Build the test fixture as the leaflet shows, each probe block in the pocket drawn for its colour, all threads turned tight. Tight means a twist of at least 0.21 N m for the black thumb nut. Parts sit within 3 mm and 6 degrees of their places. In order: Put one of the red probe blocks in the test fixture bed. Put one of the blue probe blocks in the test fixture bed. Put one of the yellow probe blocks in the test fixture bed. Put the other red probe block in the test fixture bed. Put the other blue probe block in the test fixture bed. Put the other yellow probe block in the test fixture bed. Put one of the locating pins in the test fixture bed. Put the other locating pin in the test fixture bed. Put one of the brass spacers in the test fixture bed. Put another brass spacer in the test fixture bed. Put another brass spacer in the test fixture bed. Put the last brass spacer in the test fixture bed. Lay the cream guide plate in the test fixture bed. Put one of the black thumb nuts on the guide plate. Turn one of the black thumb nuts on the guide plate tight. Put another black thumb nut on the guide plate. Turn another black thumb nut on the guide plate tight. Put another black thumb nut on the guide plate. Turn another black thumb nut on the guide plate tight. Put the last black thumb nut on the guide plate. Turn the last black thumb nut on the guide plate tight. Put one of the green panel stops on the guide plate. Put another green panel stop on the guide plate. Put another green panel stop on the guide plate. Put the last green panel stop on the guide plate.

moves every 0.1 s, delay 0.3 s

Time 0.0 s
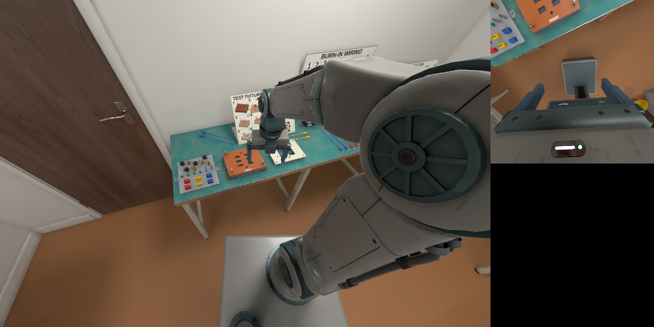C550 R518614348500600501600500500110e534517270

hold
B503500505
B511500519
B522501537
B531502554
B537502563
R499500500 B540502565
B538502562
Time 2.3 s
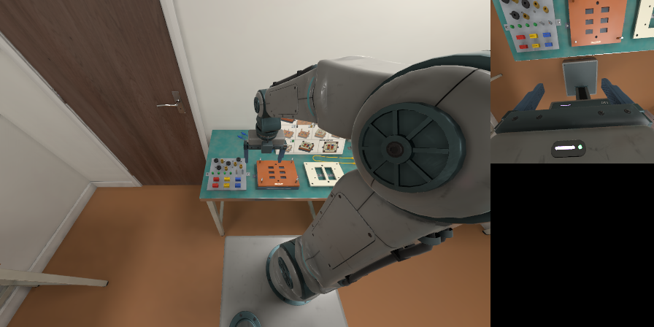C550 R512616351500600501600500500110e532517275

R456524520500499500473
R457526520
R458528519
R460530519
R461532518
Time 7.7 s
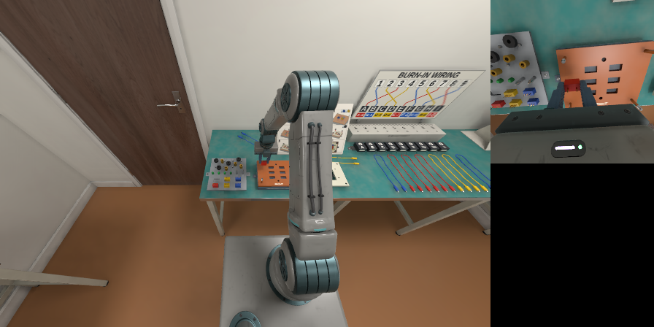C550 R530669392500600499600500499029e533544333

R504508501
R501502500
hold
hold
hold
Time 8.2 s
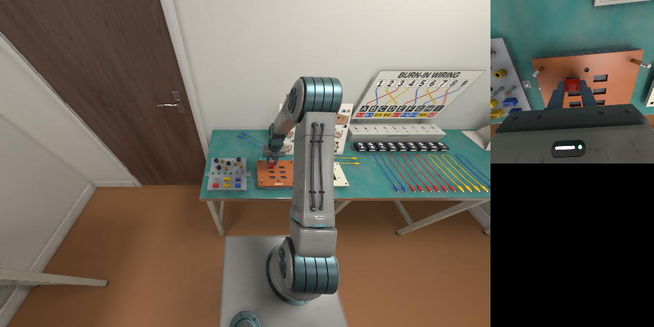C550 R535675393500600500600500499029e537548337

R501502499
R501504499501500500500
R501505500
R501504500
R500504500
R500504500
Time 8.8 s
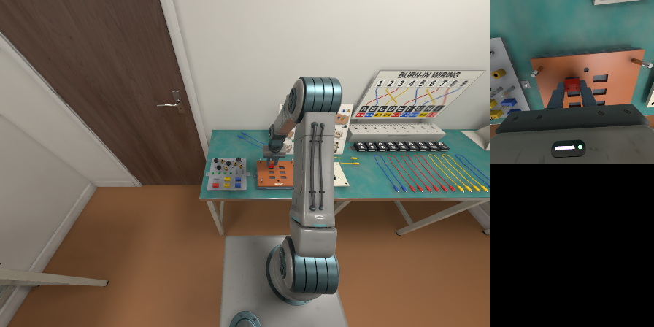C550 R536676393500600500600500499029e537549338

R500505500
R500505500
R500504500
R500504500
hold
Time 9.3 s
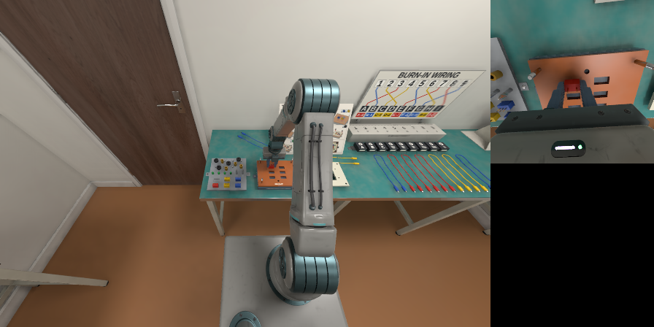C550 R536679393500600500600500499029e537550339

hold
hold
R500501500500500500511
hold
R500500500
hold
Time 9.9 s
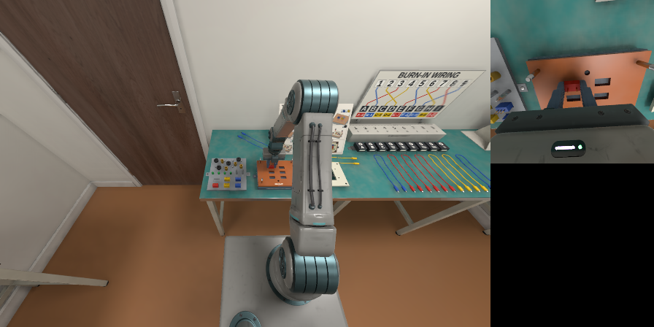C550 R536679393500600500600500499030e537551339

hold
hold
R500492500
R499483500
R493471497
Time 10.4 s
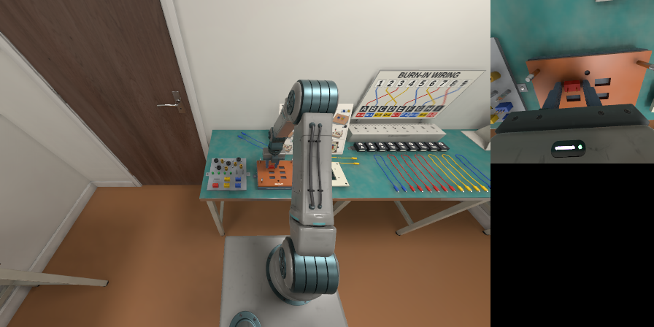C550 R536680393500600500600500499040e537551339

R484465494
R469469489
R456481485500500500503
R449494482
R448503482
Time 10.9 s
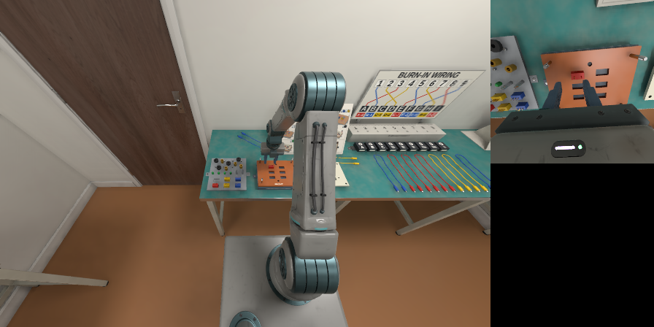C550 R529666391500600501600500499040e533542331

R448511482500499500500
R450517482
R455521484
R462522487
R474520491
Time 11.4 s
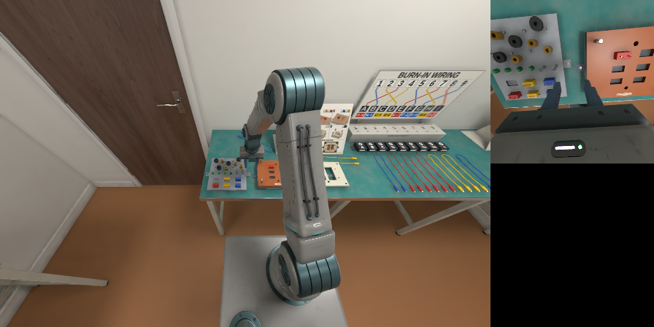C550 R501668381500600501600500500043e518541328

R486516495
R495509499
hold
hold
hold
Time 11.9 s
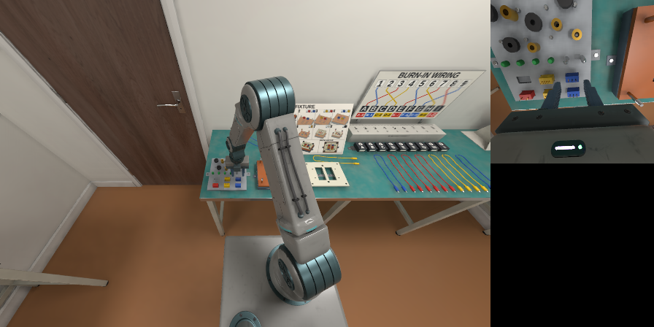C550 R489677377500600501600500500043e509546331

hold
R501504499
R501509499
R501515499500501500500
R500517500
R500515500
R500510500
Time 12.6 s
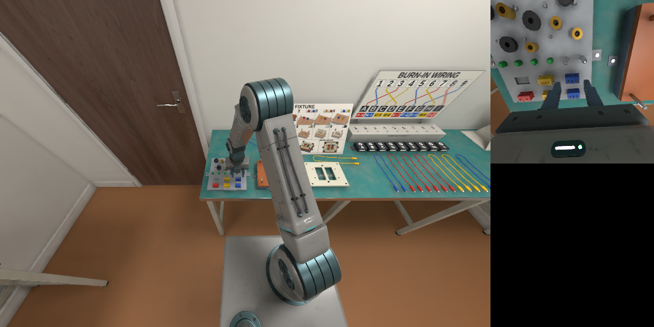C550 R489681377500600501600500500043e508548333

R501505500
R500502500
R500500500
R500500500500500500477
hold
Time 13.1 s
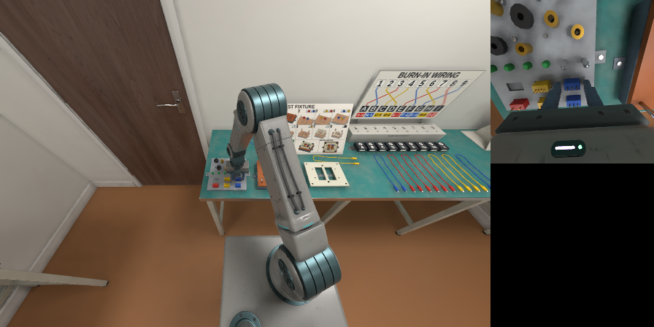C550 R489686377500600501600500499043e507552335

hold
hold
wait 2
R500493500
R501485500
R508475501
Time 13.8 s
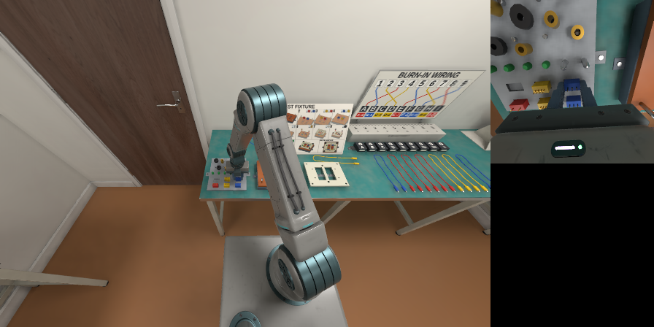C550 R489686377500600501600500499029e507552335

R517469504
R529469508
R538473510
R545479512
R547483512
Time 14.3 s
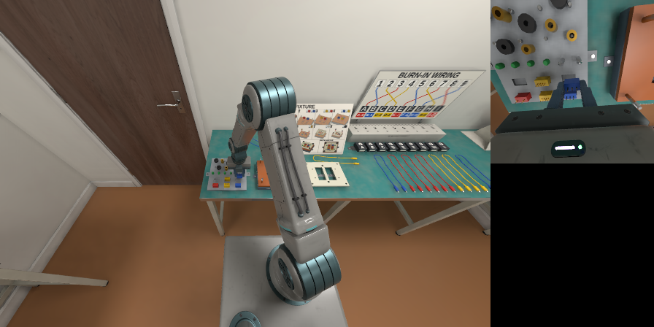C550 R494674378500600501600500499029e514543329

R548487513
R549490513
R550494513
R550498513
R549504513
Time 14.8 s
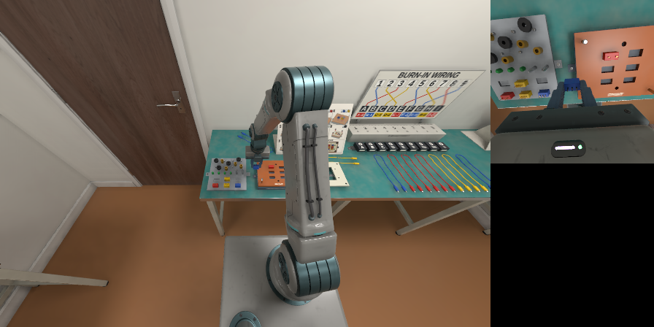C550 R521664385500600501600500499029e529539328

R547510513
R540518511
R530524508
R517523504
R507517502
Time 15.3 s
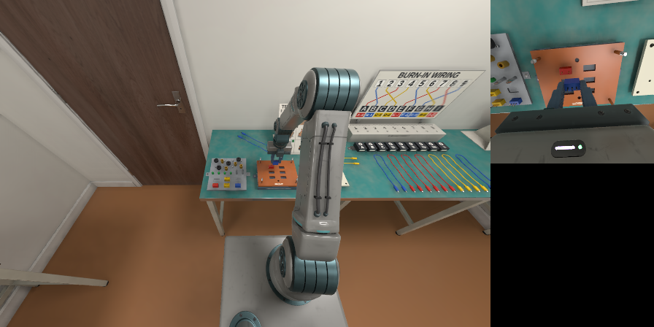C550 R546668391500600501600500499029e542544332

R502509500
R500503500
hold
hold
R500501500
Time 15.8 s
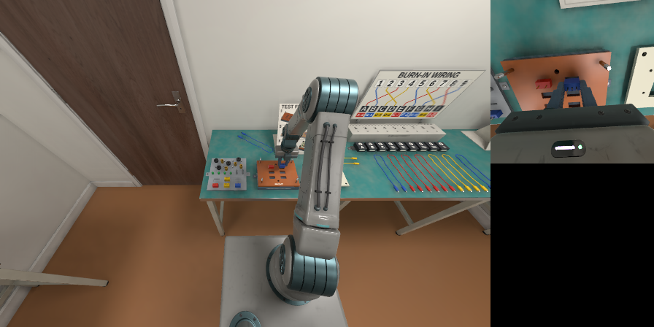C550 R551675392500600501600500499029e545548337

R500502500
R500504500499500500500
R499504500
R499505500
R500504500
R500504500
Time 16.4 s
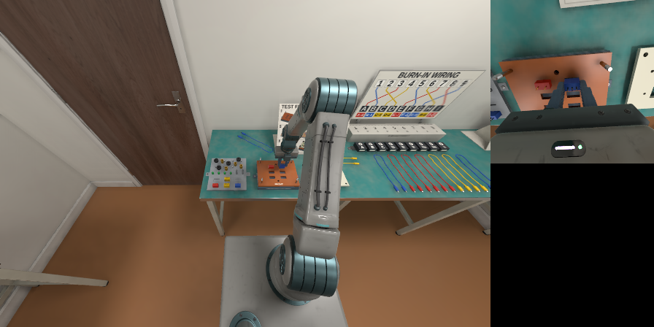C550 R551677392500600500600500499029e545550338

R500505500
R500504500
hold
hold
R500501500500500500511
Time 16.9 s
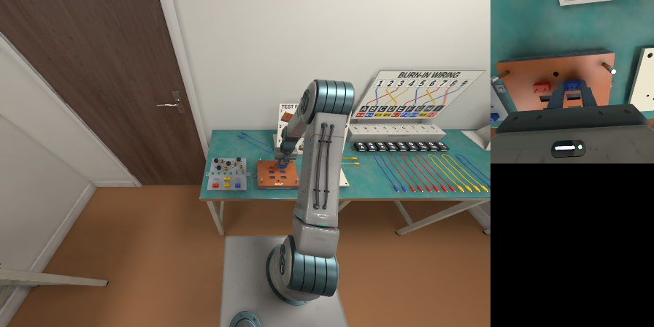C550 R551679392500600500600500499029e545551339

hold
hold
hold
R500499500
hold
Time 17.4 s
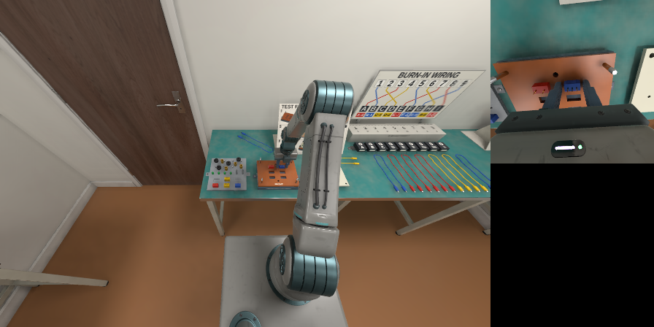C550 R551679392500600500600500499040e545551339

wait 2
R500493500
R499485500
R494474498
R485468497
R471469494
R459476491500500500503
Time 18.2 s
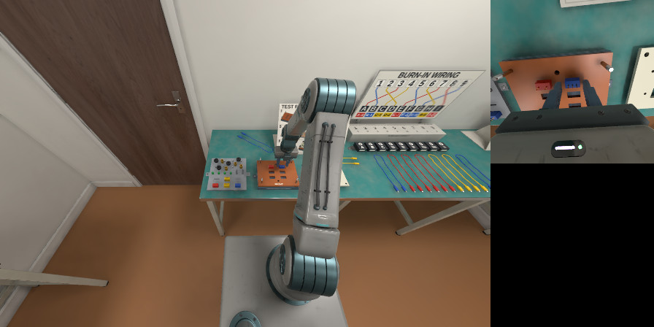C550 R549671392500600500600500499040e544547336

R452485490
R449491489
R449496489
R449499488
R449502489
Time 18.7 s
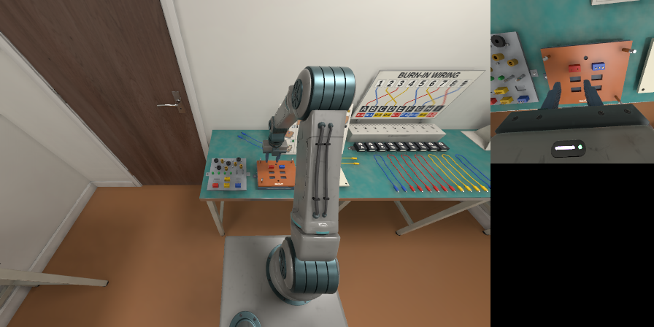C550 R528662388500600500600500499043e532539328

R448504489
R449507489
R449509490
R450513490
R452516490
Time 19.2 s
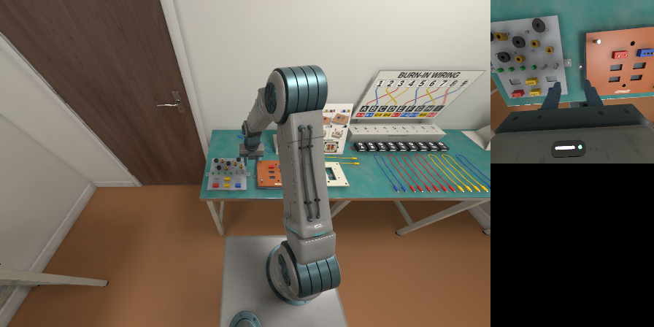C550 R498664382500600500600500499043e518539326

R458520490
R465522492
R478520495
R489516498
R497508500
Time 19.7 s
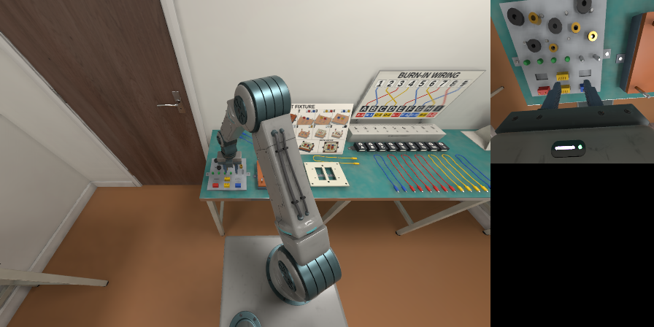C550 R476674377500600500600500499043e504546328

R500503500
hold
R500500500500501500500
R500500500
hold
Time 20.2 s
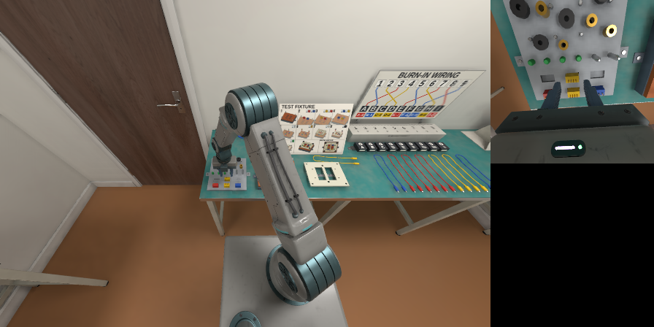C550 R474677377500600500600500499043e501549330

hold
hold
R500504500
R500509500501499500500
R500514500
R500518500
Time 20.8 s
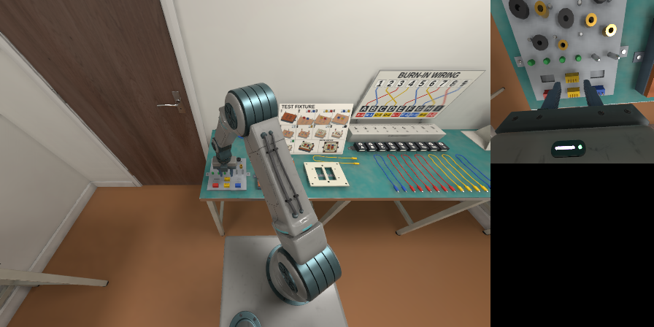C550 R474678377500600500600500498043e501550330

R501516500
R500511500
R500505499
hold
hold
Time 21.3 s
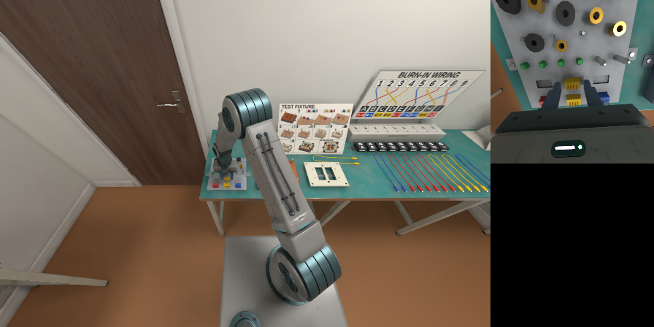C550 R474685377500600501600500499043e498554333

R501500500500500500477
hold
hold
hold
hold
hold
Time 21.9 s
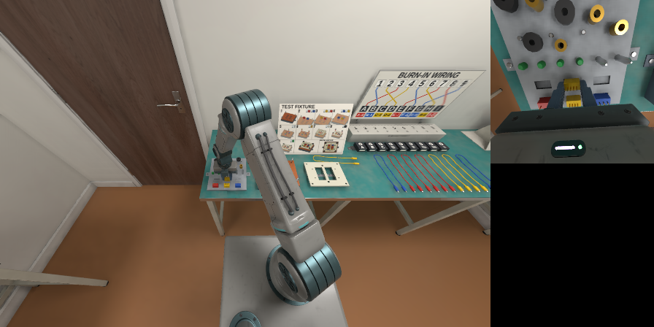C550 R474686377500600501600500499029e498554333

R500493500
R503487501
R515482502
R530480504
R541481506
R547485506
R550489506
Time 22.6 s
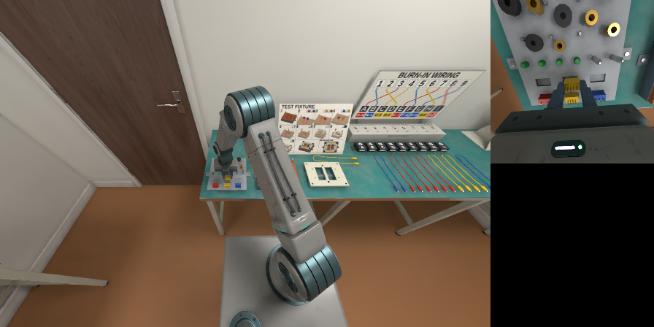C550 R480679378500600501600500499029e504549331

R550491506
R551492506
R551494506
R551496507
R550499506
